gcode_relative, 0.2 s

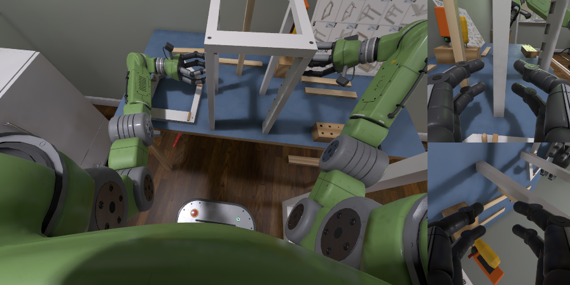R 611 -224 163, 36 71 -60, -21 69 69, 39, tips 18 -27 147, 18 28 147, -18 27 147, -18 -27 146. L 609 102 109, 5 -100 0, -100 -5 -1, 38, tips 18 27 147, 18 -27 147, -18 -27 146, -18 27 147. Base. Camera 95 8 558, 43 6 -90, 13 -99 0

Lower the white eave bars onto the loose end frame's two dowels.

T1 G91 G1 X3.4 Y0.4 Z-12.2 A6.6 B11.8 C-2.3 S39.0
T2 G91 G1 X0.0 Y0.0 Z0.0 A0.0 B0.0 C0.0 S38.8
